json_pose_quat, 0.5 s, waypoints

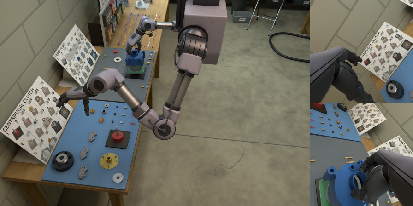R 418 -377 181, 2 -6 -100, 75 67 -2, 42, tips 16 18 124, 23 74 125, 5 74 125, -12 43 56, -28 40 51. L 522 386 388, 26 20 -94, -95 24 -21, 96, tips 15 12 123, 26 -105 124, 5 -106 125, -16 -106 122, -40 -102 103. Base. Camera 68 1139 1213, 10 -71 -70, -99 -13 0
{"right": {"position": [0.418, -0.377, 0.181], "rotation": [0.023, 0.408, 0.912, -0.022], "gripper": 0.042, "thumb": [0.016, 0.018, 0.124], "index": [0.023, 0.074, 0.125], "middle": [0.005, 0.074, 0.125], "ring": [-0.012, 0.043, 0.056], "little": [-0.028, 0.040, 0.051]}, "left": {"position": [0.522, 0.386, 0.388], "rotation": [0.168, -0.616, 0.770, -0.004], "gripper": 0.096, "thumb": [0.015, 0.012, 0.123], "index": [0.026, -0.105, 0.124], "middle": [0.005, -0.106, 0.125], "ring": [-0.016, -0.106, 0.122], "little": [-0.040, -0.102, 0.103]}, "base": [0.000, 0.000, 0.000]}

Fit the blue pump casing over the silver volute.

{"right": {"position": [0.418, -0.377, 0.170], "rotation": [0.022, 0.409, 0.912, -0.023], "gripper": 0.027, "thumb": [0.018, 0.056, 0.111], "index": [0.021, 0.055, 0.120], "middle": [0.005, 0.055, 0.119], "ring": [-0.012, 0.042, 0.056]}, "left": {"position": [0.523, 0.386, 0.388]}}
